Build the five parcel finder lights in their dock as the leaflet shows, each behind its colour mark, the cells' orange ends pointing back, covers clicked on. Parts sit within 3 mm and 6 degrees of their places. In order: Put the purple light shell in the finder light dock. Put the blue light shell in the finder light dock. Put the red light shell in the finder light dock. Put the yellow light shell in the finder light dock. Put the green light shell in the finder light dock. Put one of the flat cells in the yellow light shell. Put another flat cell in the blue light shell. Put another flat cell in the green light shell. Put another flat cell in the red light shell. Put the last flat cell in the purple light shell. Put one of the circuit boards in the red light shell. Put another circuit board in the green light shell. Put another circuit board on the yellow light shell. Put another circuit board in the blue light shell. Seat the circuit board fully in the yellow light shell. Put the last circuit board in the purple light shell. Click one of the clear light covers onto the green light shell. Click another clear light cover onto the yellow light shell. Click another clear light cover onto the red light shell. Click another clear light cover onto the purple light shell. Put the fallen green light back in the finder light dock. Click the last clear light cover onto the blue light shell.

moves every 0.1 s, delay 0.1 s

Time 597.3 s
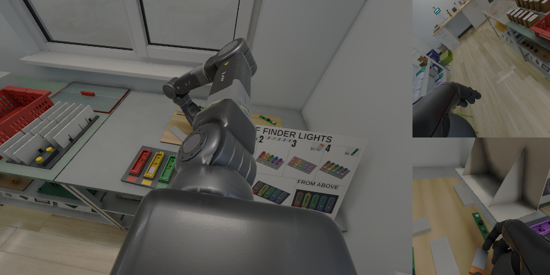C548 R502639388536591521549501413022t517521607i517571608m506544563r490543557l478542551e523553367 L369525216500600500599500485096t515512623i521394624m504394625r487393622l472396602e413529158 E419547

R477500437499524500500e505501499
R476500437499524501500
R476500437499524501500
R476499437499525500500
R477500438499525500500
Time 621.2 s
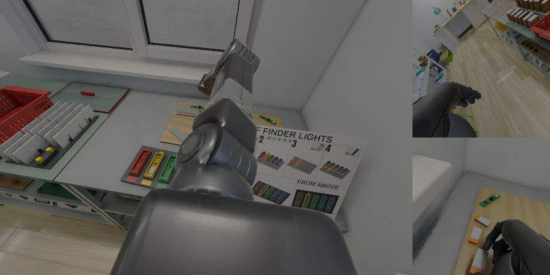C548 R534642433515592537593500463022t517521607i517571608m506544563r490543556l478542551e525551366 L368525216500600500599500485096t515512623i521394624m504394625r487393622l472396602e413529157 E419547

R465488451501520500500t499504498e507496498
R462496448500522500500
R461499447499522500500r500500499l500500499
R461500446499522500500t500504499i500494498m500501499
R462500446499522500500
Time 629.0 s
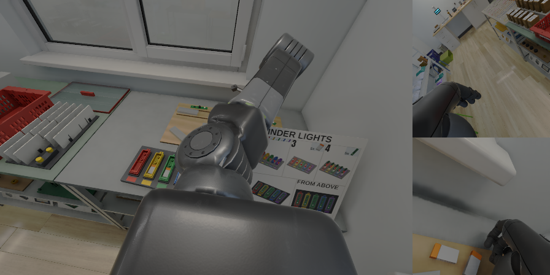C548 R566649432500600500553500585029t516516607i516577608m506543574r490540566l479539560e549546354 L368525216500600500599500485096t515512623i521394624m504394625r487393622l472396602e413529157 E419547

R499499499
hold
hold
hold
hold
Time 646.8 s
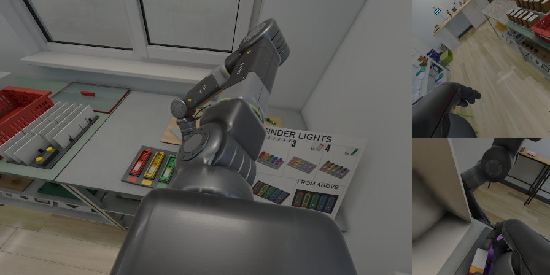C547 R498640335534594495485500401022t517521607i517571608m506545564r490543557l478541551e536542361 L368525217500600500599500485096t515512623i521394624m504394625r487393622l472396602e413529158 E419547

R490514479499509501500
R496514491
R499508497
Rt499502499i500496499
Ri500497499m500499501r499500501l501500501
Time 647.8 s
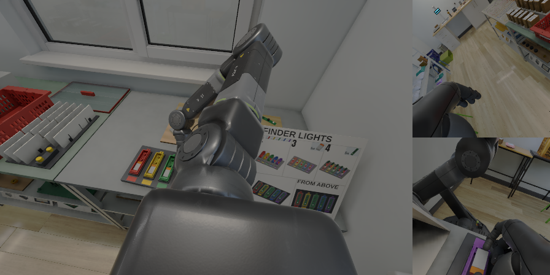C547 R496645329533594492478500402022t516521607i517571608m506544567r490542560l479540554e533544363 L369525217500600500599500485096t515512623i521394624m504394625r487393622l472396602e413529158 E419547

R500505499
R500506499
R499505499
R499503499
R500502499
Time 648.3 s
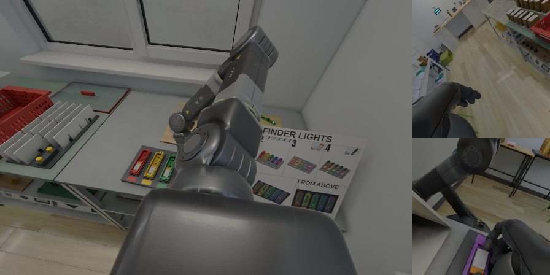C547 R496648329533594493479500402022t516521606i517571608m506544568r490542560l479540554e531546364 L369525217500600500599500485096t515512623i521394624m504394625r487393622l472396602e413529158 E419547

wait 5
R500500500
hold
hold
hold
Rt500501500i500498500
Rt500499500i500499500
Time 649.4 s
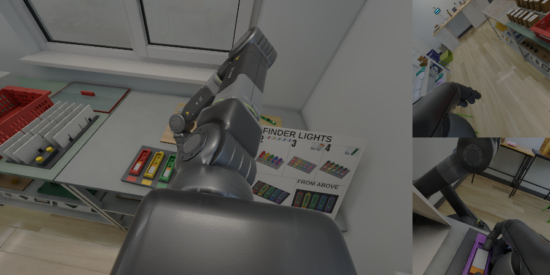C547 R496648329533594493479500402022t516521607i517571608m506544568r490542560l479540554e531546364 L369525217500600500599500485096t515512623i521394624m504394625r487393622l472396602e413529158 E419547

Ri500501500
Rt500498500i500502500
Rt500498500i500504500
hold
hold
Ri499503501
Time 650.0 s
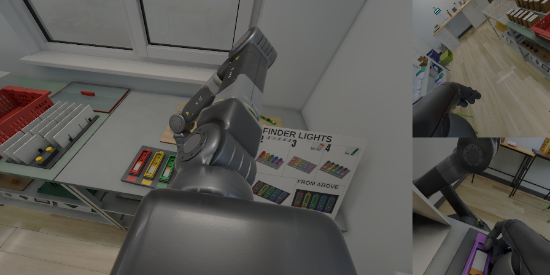C547 R496648329533594493479500402026t516518607i517573607m506544568r490542560l479540554e531546364 L369525217500600500599500485096t515512623i521394624m504394625r487393622l472396602e413529158 E419547

R500492499t501506500i500496501m500499507r500499506l500499505
R500479499t501510500
R492473509501502501500i500495500m500500505r500499505
R479479525503506504500t500503500i500495500
R468488541505510507500i501496500l500500501e507503498
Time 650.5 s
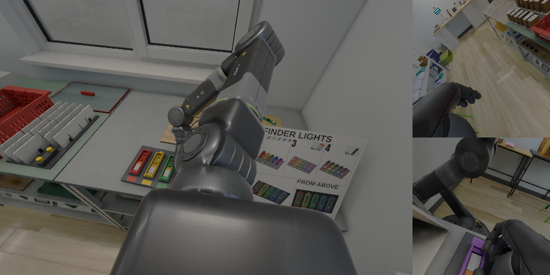C547 R492640334531595493475501403014t517528607i517568608m506543574r490540566l479539559e535542362 L369525217500600500599500485096t515512623i521394624m504394625r487393622l472396602e413529158 E419547

R464495551506512508500
R465498555507514509500t500501500
R470499557508515510500t500500499i500498499
R477499559510516511500t500503498i500495498m500500498r500500498l500500498
R485499561512517510500t501500500i500499500m500500501r499500500l501500500e504504499
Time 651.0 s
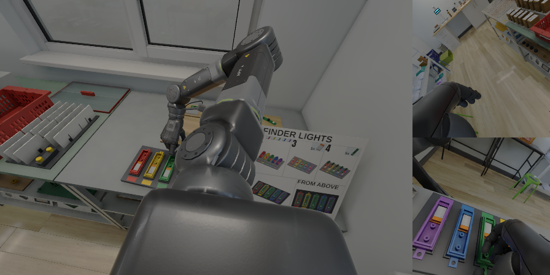C548 R476639363513599500451507413011t517528606i518564607m506543574r490540566l478539559e535545362 L369525217500600500599500485096t515512623i521394624m504394625r487393622l472396602e414529158 E419547

R496499562513518510500t500502500i500498500m500500499r500500499l501500499e508501497
R507499563515519510500t500500501i499502501m500500501r500500501l500500501e514499494
R521499560516519509500i500502500e519497491
R533500554516519507500e523496488
R543500547515518505500e526496485
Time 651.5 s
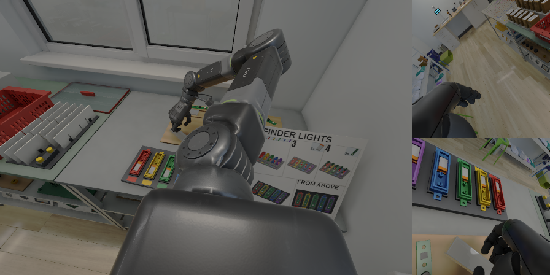C548 R481640395502597522424516437011t517529607i518565608m506543574r490540566l478539560e542545359 L368525217500600500599500485096t515512623i521394624m504394625r487393622l472396602e413529157 E419547

R549499542515517504500
R554500536514516504500
R557501531513514503500
R556504526511512501500
R550509521510510500500e521514485
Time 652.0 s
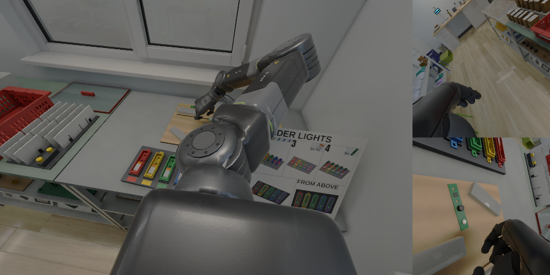C547 R511641416506589545409523466011t517529607i518565607m506543574r490540566l478539560e556546350 L368525216500600500599500485096t515512623i521394624m504394625r487393622l472396602e413529158 E419547

R538514514507508500500e516518489
R522518507504505500500
R509514503
R501507500
hold
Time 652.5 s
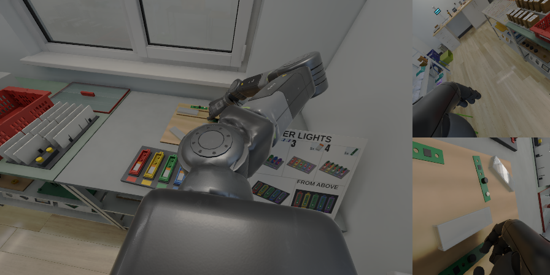C548 R520648419508587549407524473011t517529607i518565607m506543574r490540566l478539560e560553347 L368525217500600500599500485096t515512623i521394624m504394625r487393622l472396602e413529158 E419547

R499499499
hold
hold
R499503499501500499500
R499507499502500499500
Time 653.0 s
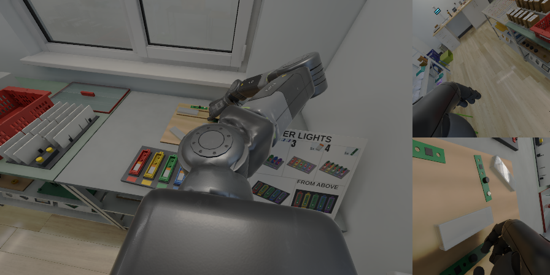C547 R520649419509586549407525473011t517529607i518565607m506543574r490540566l478539560e560553347 L368525216500600500599500485096t515512623i521394624m504394625r487393622l472396602e413529158 E419547

R498508499502500499500
R499507499
R499505499
R499503499
hold
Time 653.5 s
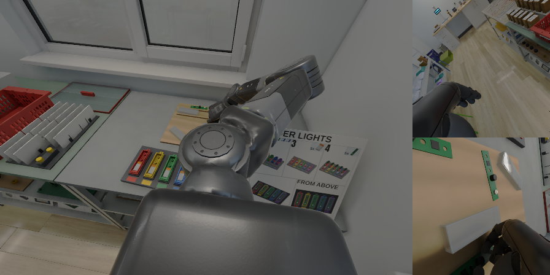C547 R520652419510586551407526473011t517529607i518565607m506543574r490540566l478539560e559555348 L368525216500600500599500485096t515512623i521394624m504394625r487393622l472396602e413529158 E419547

hold
Rt500503500i500498500
Rt500505500i500495500
hold
Ri500495500
Ri500495500
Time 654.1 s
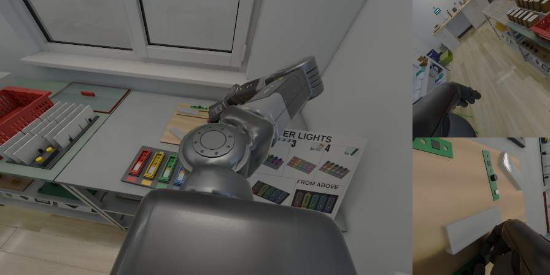C547 R520652419510586550407526473004t517533607i518561608m506543574r490540566l478539560e559555348 L368525216500600500599500485096t515512623i521394624m504394625r487393622l472396602e413529158 E419547

Rt500501500i500495500
Rt501502500i501495500
Rt500500499i500499499
Rt501502498i501498498m500500498r500500498l501500498
Rm500500497r500500497
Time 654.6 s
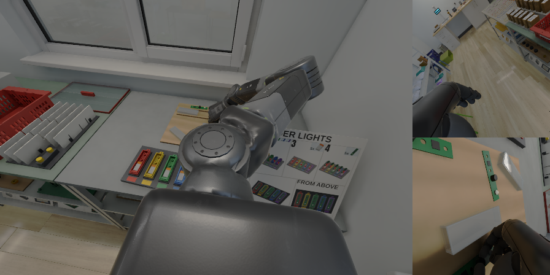C547 R520652419510586551407526473002t517533606i519558608m506543573r490540566l479539559e559555348 L368525216500600500599500485096t515512623i521394624m504394625r487393622l472396602e413529158 E419547

Rt501504498i501496498m500500497l501500497
Rm500500497r500500497
Rt500502499i500497499m500500497r500500497l500500498
Rm500500497l500501498
Rr500501498
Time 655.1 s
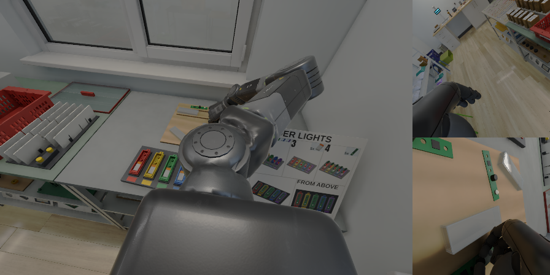C547 R520652419510586550407526473002t518534606i519557608m506543568r490540561l479540555e559555348 L368525216500600500599500485096t515512623i521394624m504394625r487393622l472396602e413529158 E419547

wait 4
R499498499
hold
hold
hold
R499486500
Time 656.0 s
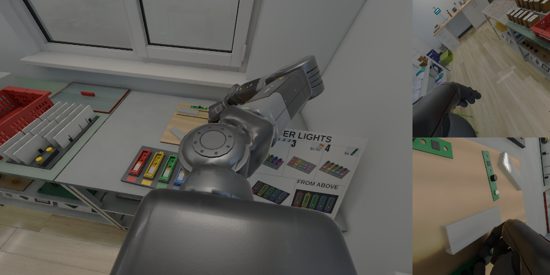C547 R520652419510586551407526473002t518534606i518558608m506543568r490541560l479540555e559555348 L368525216500600500599500485096t515512623i521394624m504394625r487393622l472396602e413529158 E419547

R497474498500499500500
R487468488498493500500
R474471477495486501500
R463481467493480501500e497491501
R457492462492476500500e492498507
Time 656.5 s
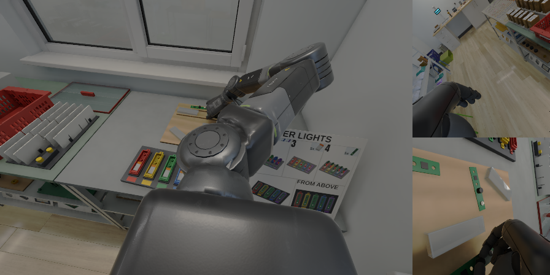C547 R513640413502588548411524460002t518534606i518558608m506543567r490541560l479540555e559546347 L368525216500600500599500485096t515512623i521394624m504394625r487393622l472396602e413529158 E419547

R453497460491474499500i501496498e486500512
R452498460491474498500t500503499m500501499l500500499
R453499460491474497500i501495498r500501498
R453499460491474497500m500501498l500501498
R453498460491474496500t499503499m500500498
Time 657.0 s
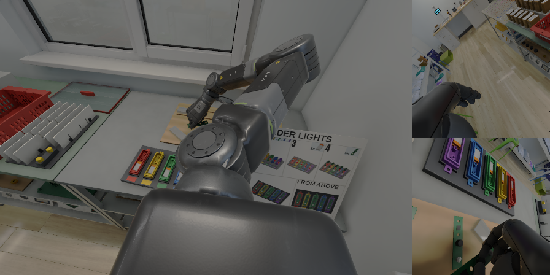C547 R486639390486595529443516419002t518534606i519557608m506544566r490542559l479540553e549545354 L369525217500600500599500485096t515512623i521394624m504394625r487393622l472396602e413529158 E419547

R452498460492475495500t499502499i500497498m500500499e467510521
R452499460493475495500m500500501r499500501l500500501e464516521
R451499459493474494500m500500502
R452499459494474493500r500500502l500499502
R452499459495474493500
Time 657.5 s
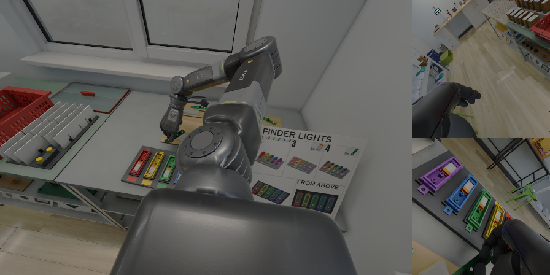C547 R462640369487599510487508401002t517534606i518557608m506544567r490542559l478541554e530553365 L368525217500600500599500485096t515512623i521394624m504394625r487393622l472396602e413529158 E419547

R451498459495474493500
R453498460496475492500
R457500464498478493500
R464502469499481494500
R477508480499488496500
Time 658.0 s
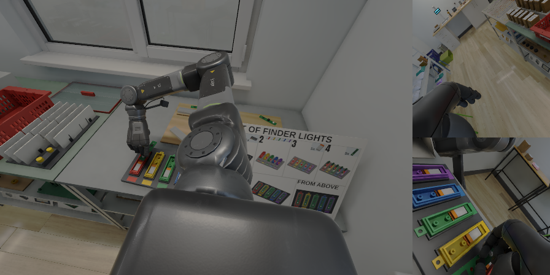C547 R441640351497600501526501403002t517534606i518557608m506544567r490542560l478540555e501565369 L368525217500600500599500485096t515512623i521394624m504394625r487393622l472396602e414529158 E419547

R490513490500494498500
R499511496i501496498
Rr500500499
hold
hold
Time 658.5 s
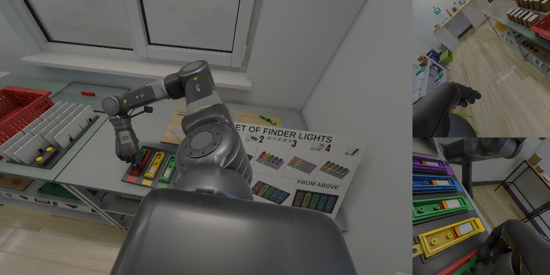C547 R437644347500600500534500406002t517534606i519557608m506544567r490542560l478540555e495568368 L369525217500600500599500485096t515512623i521394624m504394625r487393622l472396602e414529158 E419547

R500499499i500497498m500500501r500500501
R500500499500502500500l501500500
R501501499500504500500
R502500500500504500500
R502499499
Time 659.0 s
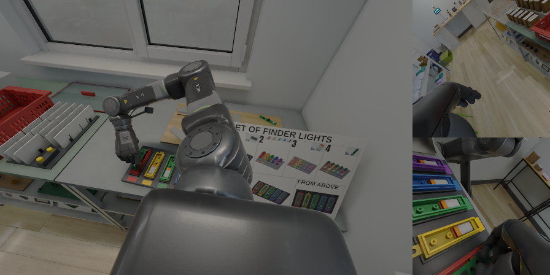C547 R437645347500600500531500405002t517534606i518557608m506544568r490542561l479540555e496568368 L368525217500600500599500485096t515512623i521394624m504394625r487393622l472396602e414529158 E419547

R501501499
R501504499
R500505499
R500505499
R500503499
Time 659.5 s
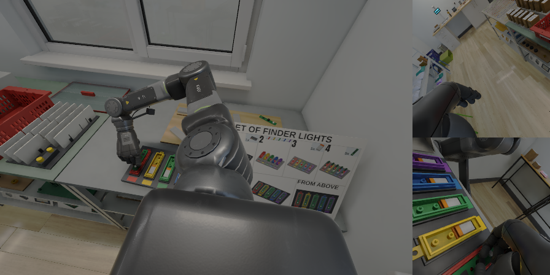C547 R437647347500600500530500405002t517534606i518557608m506544568r490542561l479540555e496569368 L368525217500600500599500485096t515512623i521394624m504394625r487393622l472396602e414529158 E419547

R501502499
R501501499
R501501499i501496498
hold
Rt501502500
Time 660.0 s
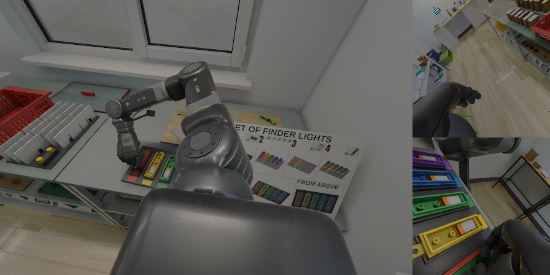C547 R437648347500600500530500405002t517534606i519557608m506544568r490542561l479540555e495569368 L368525217500600500599500485096t515512623i521394624m504394625r487393622l472396602e414529158 E419547

hold
hold
hold
hold
R502498499
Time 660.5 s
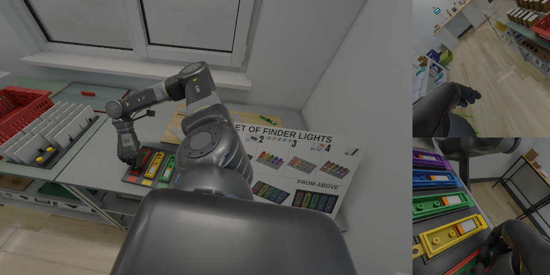C547 R437648347500600500530500405002t518533607i519557608m506544568r490542561l479540555e495569368 L369525217500600500599500485096t515512623i521394624m504394625r487393622l472396602e414529158 E419547

hold
hold
R501499499
hold
Rt500502499i500498499
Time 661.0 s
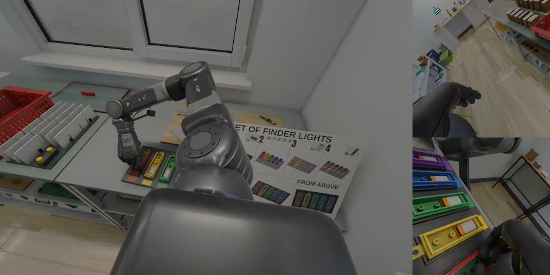C547 R438648347500600500530500405002t518533607i519557608m506544568r490542561l479540555e496569368 L369525217500600500599500485096t515512623i521394624m504394625r487393622l472396602e414529158 E419547

Rt500501500i500499500
Rt500499500i500501500
Rt500498500
Rt500497500i500502500
Rt500496500i499506500m500500501r500500501l500500501
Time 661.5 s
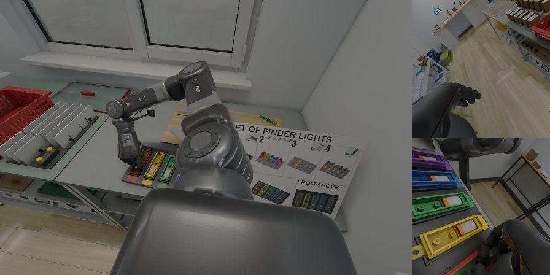C547 R438648347500600500530500405004t518532607i519558608m506544568r490542561l479540555e496569368 L368525217500600500599500485096t515512623i521394624m504394625r487393622l472396602e414529158 E419547

Rt500498500m500499504r500499503l500500502
Rm500499505r500498503
R501496499t500499499i500503500r500499503l500500502
R501485499i500502500m500500502l500500502
R504474501500499500500m500500502r500500502
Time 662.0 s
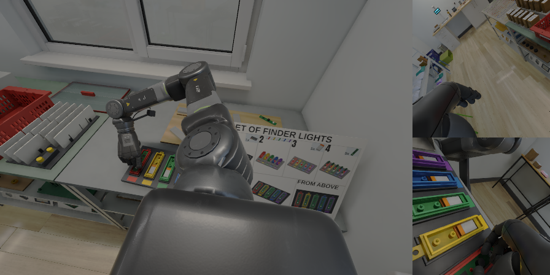C547 R438647347500600500530500405010t518529607i518564608m506543573r490540564l479540557e497568368 L369525217500600500599500485096t515512623i521394624m504394625r487393622l472396602e414529158 E419547

R520476509500494501500
R540486518500489500500l500499501
R554494526500485500500
R559497529500483500500
R560499529500482500500
